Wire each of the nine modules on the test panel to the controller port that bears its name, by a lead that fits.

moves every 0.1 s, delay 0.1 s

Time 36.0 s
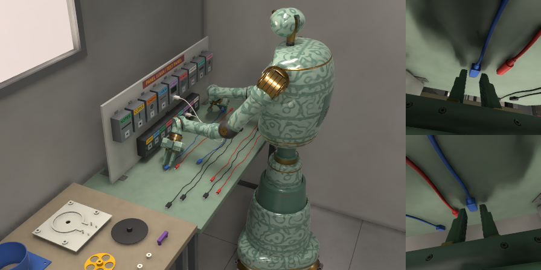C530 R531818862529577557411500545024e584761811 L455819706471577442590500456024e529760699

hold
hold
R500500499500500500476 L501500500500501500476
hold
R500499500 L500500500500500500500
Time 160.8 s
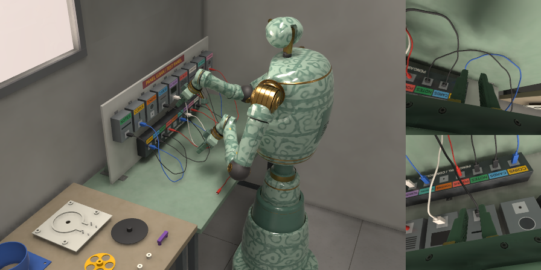C530 R474754751443577528456501410020e559750765 L495795704437577510485500401021e539769629

R547519512500507500500 L504503481500483500500
R545521517501513499500 L505504481499483500500e520507506
R543521519501517499500 L505504481499484500500
R543520520501519499500 L505504482500484500500
R543520521501519500500 L505503482500484501500
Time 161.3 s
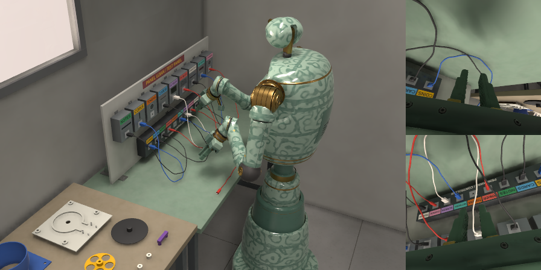C530 R498765760452577541436501423020e578765762 L497797693437577490516500401021e551772632

R544521521501519500500e535517492 L505503481500484501500
R544521520500520500500e534514492 L505504481500484500500
R544520520500520499500e534512491 L505504482500484500500
R544520520501519499500 L506503482499484500500
R544520520501519500500 L506503482499484500500
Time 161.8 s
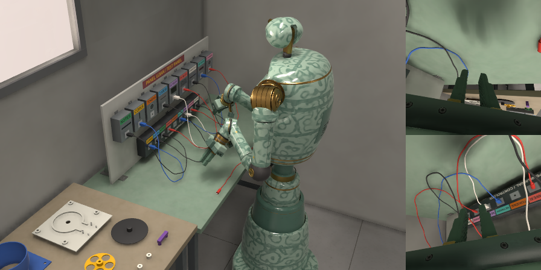C530 R519775770467577554415500447020e594771758 L500799684442577473542500409021e560773635

R544520520501520500500 L506504482500483500500
R544520520501519499500 L506504481500483500500e514500509
R544520519501519499500 L506504481500484500500
R544521519501519500500e533501497 L506503482500484500500
R544520519501519500500e532500498 L507503483500484500500
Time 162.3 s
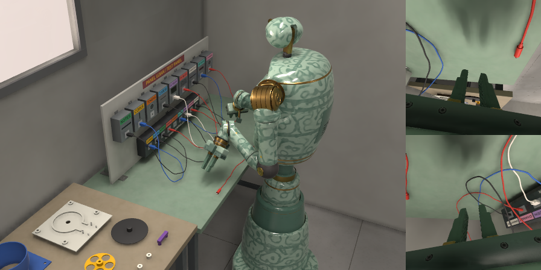C530 R543786780488577563402501480020e613774755 L503802674453577456568500427021e569774640

R544520518500519500500e530498496 L506503483500484500500
R544520518500519500500e529497495 L506504483500484500500
R543519517500519500500e527496495 L507504482500485500500
R542518516501518500500 L507504479500488500500
R539517515501517500500 L508505475499491500500e515496498
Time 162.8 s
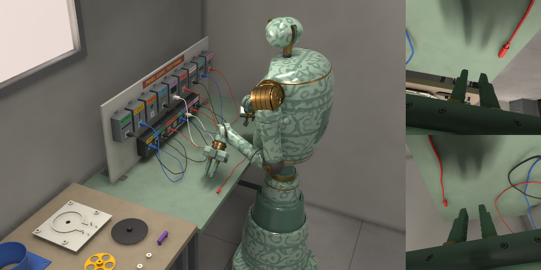C530 R569798791512577563402500519020e633773753 L507804662469577444588500452021e577773646

R534515514500515500500 L508507472499495500500
R529513512500513500500 L507507472
R524511509500510499500 L506505475
R520508507500508499500 L505504480
R514506505500506500500 L504503486
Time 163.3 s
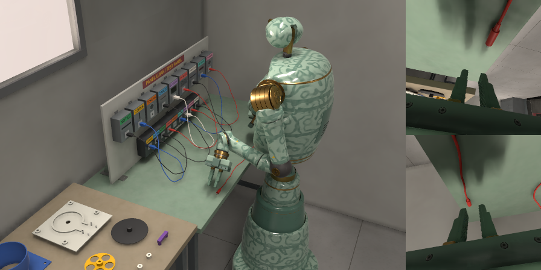C530 R584805797527577559409500541020e641770751 L510807649472577442590500456021e583771636

R509504503500504500500 L503502491
R504502502 L501501495
R501500500500501500500
hold
hold
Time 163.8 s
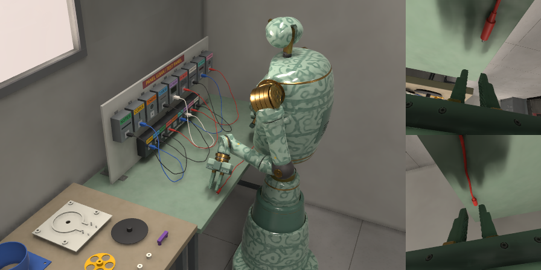C530 R587806798529577557411500545020e641770750 L511808646472576442590500456021e584770634

B500499500
B500493500
B500482500
B500472500
B499468500
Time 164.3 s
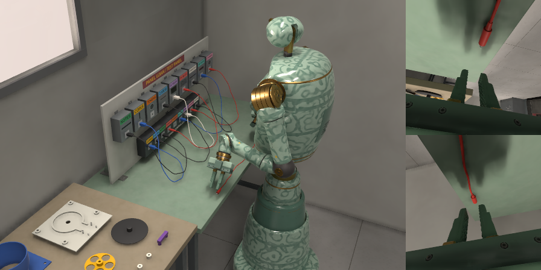C530 R589806802529576558411500545020e643770753 L513808650472577442590500456021e585770637

B499470500
B500479500
hold
hold
hold
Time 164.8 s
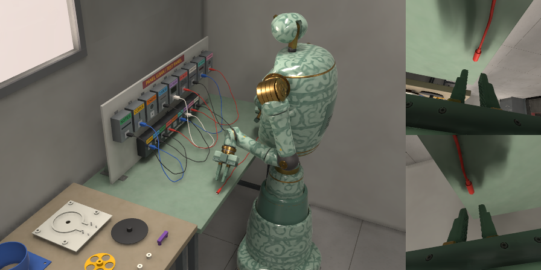C530 R594807813529577557411500545020e649770765 L519808661472576442590500456021e591770649

hold
hold
hold
hold
hold
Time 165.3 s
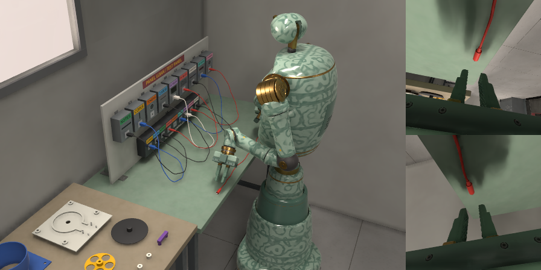C530 R594806813529577557411500545020e649770764 L518808660472576442590500456021e591770648

hold
R500501501 L500501500
R501506502 L499506498
R502513504 L499512496
R503518505 L499517496
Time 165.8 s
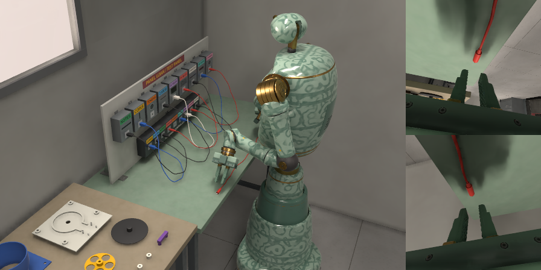C530 R594809813529576557411500545020e649770766 L518811659472576442590500456021e590770647

R502520504 L499519496
R501519502500501501500 L499517498
R500515501e501500509 L500513499
R500511500 L500509500
R501508500 L501507500e496500494
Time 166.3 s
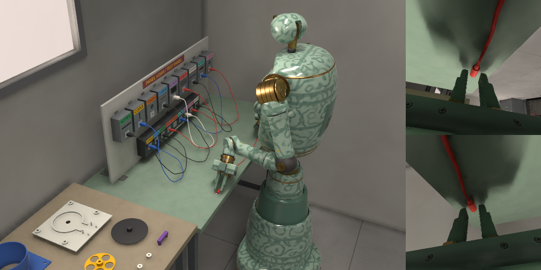C530 R595818815529576557411500546020e650770770 L518819658472576442590500456021e589770645

Le497499495
hold
hold
R500500500500500500479 L500500500500500500479
hold
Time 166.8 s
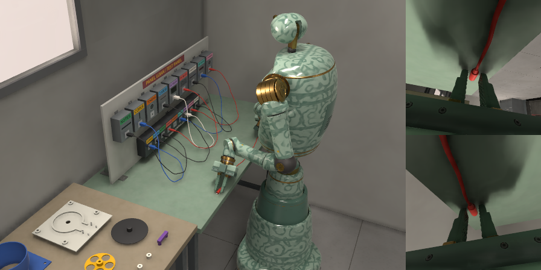C530 R595820815529577557411500546011e650769771 L518820658472576442590500456012e588769643

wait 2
R500499500 L500499500
R500494499 L500494501
R500488499 L500488501
R499481499 L501481501
R499476498 L501476501
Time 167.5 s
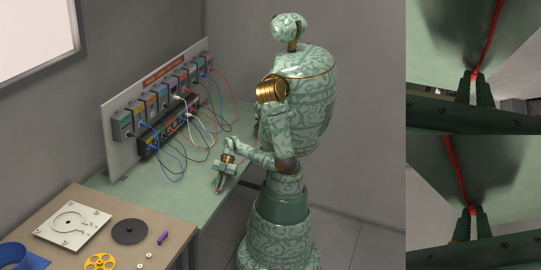C530 R595816814529577557411500546011e650770768 L518816659472577442590500456011e589769645

R499478498 L501477501
R499482499500500499500 L501482501
R500490500e498501499 L500490500
R500497500
hold
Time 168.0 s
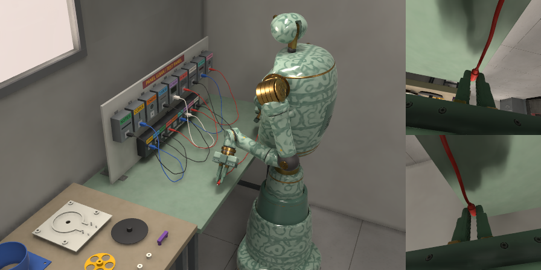C530 R594807814530577557411500546011e649770765 L518807659472577442590500456011e592770648

L500500500
hold
hold
hold
hold
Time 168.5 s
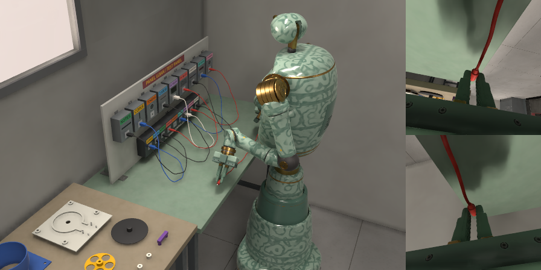C530 R594807814530577557411500546011e649770765 L518807659472576442590500456011e592770648

hold
R495499496500498500500 L497497504500503500500e495501496
R489498492500495500500 L493494508500506500500
R481496487500492500500 L488490512500509500500
R475495482500489501500 L483486516500511500500
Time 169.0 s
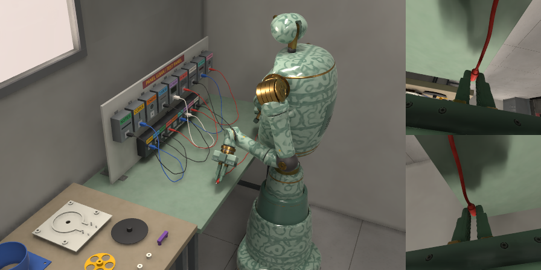C530 R592807812528576558410500543011e648770765 L517806661469576443588500452011e590770647

R468495476500486501500e487504501 L479483521500514500500
R461494472500484500500e482505502 L477481525500517500500
R458493469500483500500e478505501 L475480526501518500500
R457493468500482500500e477505501 L475479525501518501500
R456493468500481500500e475504501 L475479526500518501500
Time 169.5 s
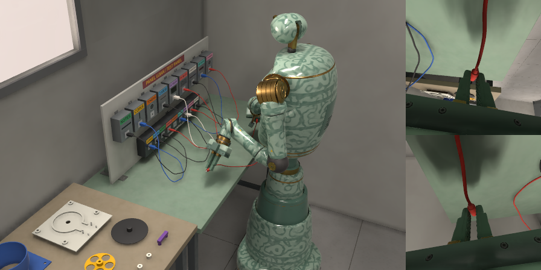C530 R571803797509576564401500514011e637773765 L504796674453577456568500427011e576773648

R456492468499481500500e473504501 L475479527500518500500
R456493467499481500500e472503501 L476479527500518500500
R456493467500481501500e470502501 L476479527500518501500
R456492466500481501500e469500501 L476479527501518501500e468497502
R456493467499481500500e467498502 L476479526501518500500e467496502
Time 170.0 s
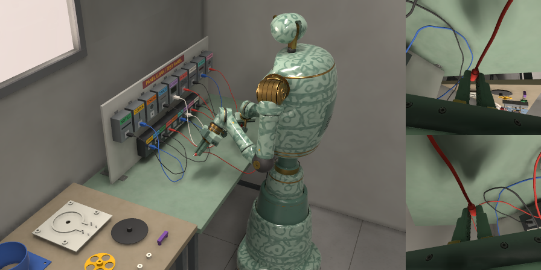C530 R549799781488576564402500481011e624774765 L492785688441576472543500410011e563773651

R454493468499481500500e464497504 L477479527500518500500e468495504
R453494471499481500500e461495509 L477480527500518500500
R450496477499481500500e459492515 L477479527500518500500
R447497484499481500500e457489519 L477479527500518500500
R446499494499481500500e458486525 L477479528501519501500
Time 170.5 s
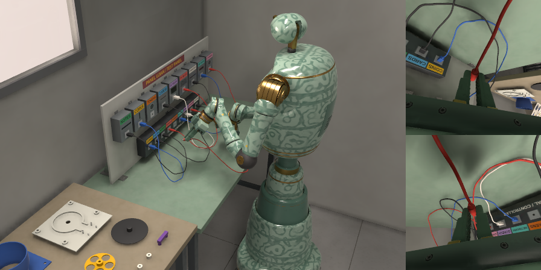C530 R520795763465576555416501445011e599770770 L477773704435576496506500400011e542769654

R445501503499481500500e460483532 L477479527501519501500
R446503512498481501500e464479537 L477480527500518500500
R450505518498481501500e469477538 L476482526500517500500
R454504520499482500500e473476534 L475484526501517500500
R457504519499484500500e476476527 L475487525501517500500
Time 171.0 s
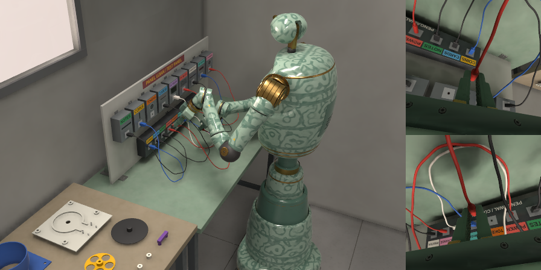C530 R494796766449575541438500422011e582762784 L465763718437576516475500403011e527762656

R462503518499487500500 L475490522501514501500
R467503517499491500500 L476493519501509501500
R472502515499495501500 L477497515500504500500
R476501512 L480500512
R483501509 L485501508
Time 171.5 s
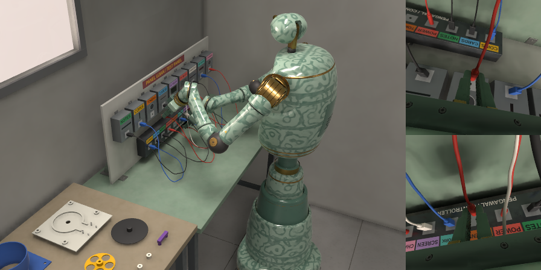C530 R473799776441575530456501410011e569749791 L450759730442576529455500411011e515752661

R489501506 L490502505
R495500503 L495501503
L499500501
hold
hold
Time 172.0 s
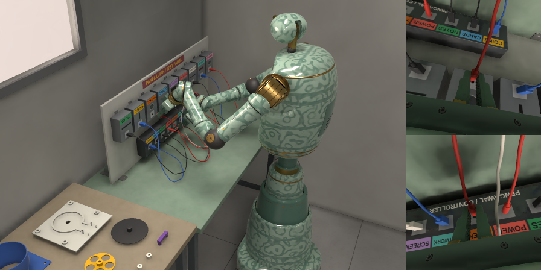C530 R468799778441575529456500410011e567748790 L446760732442576529455500411011e513751663

hold
hold
L501500499
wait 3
R496499503 L496499500500501500500
R493499506499500500500 L491498501
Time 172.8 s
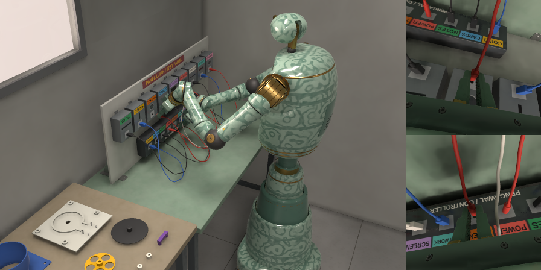C530 R468799778441576529456500410011e567748790 L446760732442576529455500411011e514752663

R493499505 L491498502
R495500503 L494499503
R496499502 L496500502
R496499502 L497499502
L498499501
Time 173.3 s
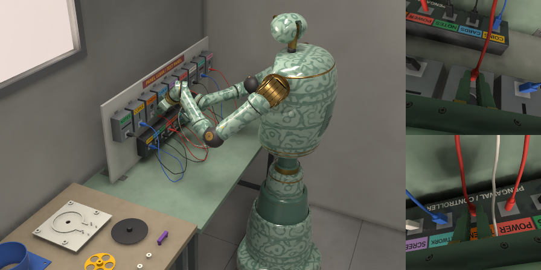C530 R465799781442576528455499410011e565745789 L442760733442576530455500411011e512750664

hold
R498499501 L499499501
hold
R497499501 L498499501
R494499503 L496499502
R492499504 L493499504
R490499505 L491499505
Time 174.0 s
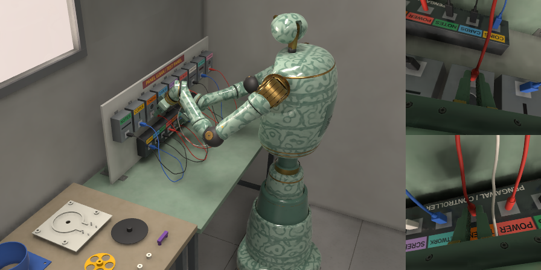C530 R465799781442577528455499411011e564744788 L442760733443576529455500411011e511749665

R489499506 L491499505
L492500504
R492499504
hold
hold
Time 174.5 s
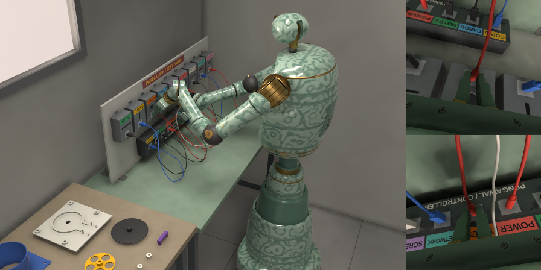C530 R464799781443577528455499411011e563743787 L441759734443577529455500411011e510748666

hold
R497500501 L498499501
R501500499 L502499499
R502500499 L503499499
hold
hold
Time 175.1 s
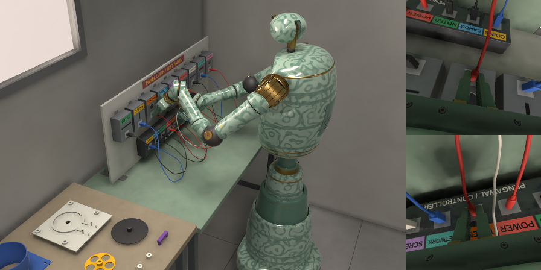C530 R464799781441576529455499410011e564744789 L441759734442576530455500411011e511749665

L501499500500500500500 B500500500
hold
hold
hold
R501499499500500499511 L501499500500500500511
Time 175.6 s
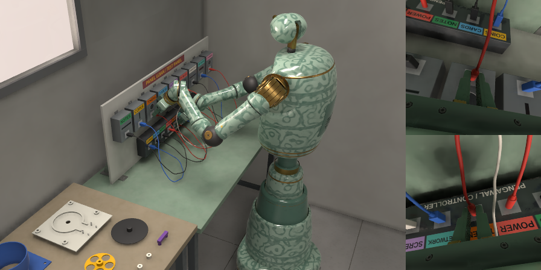C530 R464799781441576529455499410011e564744789 L441759734442576530455500411011e511749665

hold
R501499499500500500500
hold
hold
R504496498 L503497498
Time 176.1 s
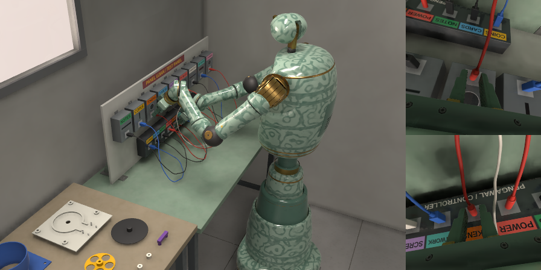C530 R464799781441576529455499410022e564744788 L441759734442576530455500411022e511749665

R509491496 L508493495
R517487492 L513489493
R525485487 L517488492
R533489483 L523490488
R540493480e526521506 L530493485
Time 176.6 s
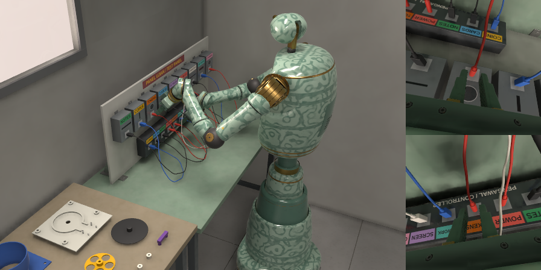C530 R473793777441576528456499410022e569749792 L447755730442576530455500411022e512750663

R544495478e527521503 L534496483
R545497477e528521498 L535499483
R544499477e528520495 L534501483
R543499477e527519492 L532502484
R539499480e525516491 L527502486
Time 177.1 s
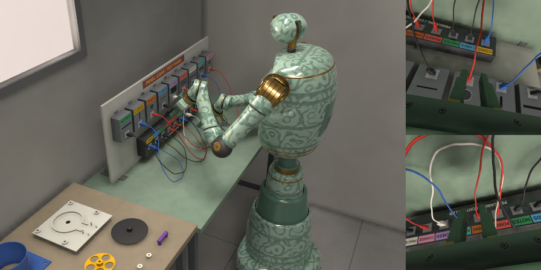C530 R499792764441576528455499410022e588763792 L467754720442575530455500411022e522758653

R535499482500500499538e523513491 L524501488499500499538
R529499485 L520501490
R523500488 L516501492
R517500491 L512501494
R512500493 L508501496500500500500
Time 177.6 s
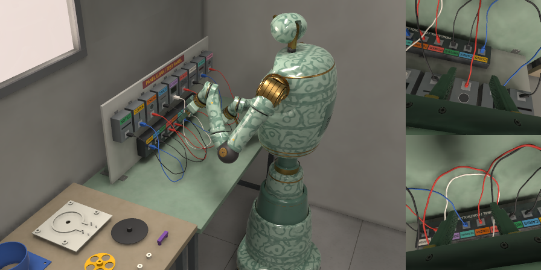C530 R513791757442576528455499410060e596767789 L477754716442576530455500411060e526761650

R507500496 L505501498
hold
hold
hold
hold
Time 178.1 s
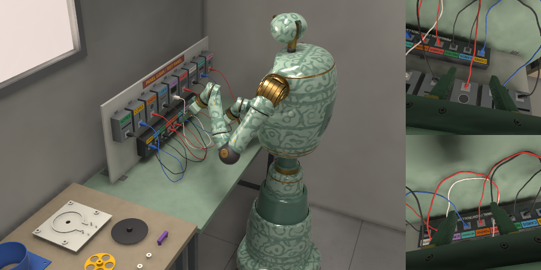C530 R515791755442576529455499411060e599769787 L478754715442576529455500411060e528761649

hold
hold
hold
hold
hold
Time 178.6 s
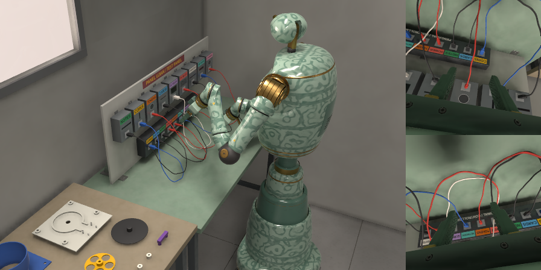C530 R515791755442576529455499411060e599769787 L478754715442576529455500411060e528761649

done
